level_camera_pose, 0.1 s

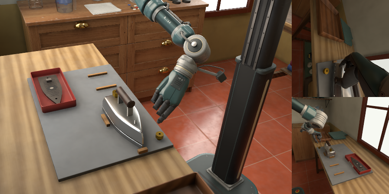R 79 563 748, -35 93 13, -34 0 -94, 21, tips 15 22 125, 15 72 125, 6 44 74, -10 40 66, -22 39 60. Base. Camera 669, 3 55 83, 100 -5 0
R520641437465593513466500406021t500500500i500500500m500500500r500500500l500500500 B500500500

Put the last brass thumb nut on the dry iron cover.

R520648437465593512466500406021i500499500r500500499
